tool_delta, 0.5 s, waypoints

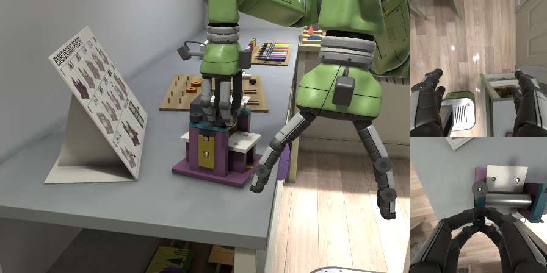R 33 293 845, 0 100 0, 38 0 92, 0, tips 19 -2 143, 18 4 146, -18 5 146, -18 -4 146. L 139 260 487, -13 97 -21, -96 -7 28, 126, tips 18 74 147, 18 -74 147, -18 -74 147, -18 74 147. Base. Camera 1229, 0 36 93, 100 0 0

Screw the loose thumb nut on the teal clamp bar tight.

R500500500500500623501t499524483i500459466m500459467r500541466 L500500500500499500500 B500500500
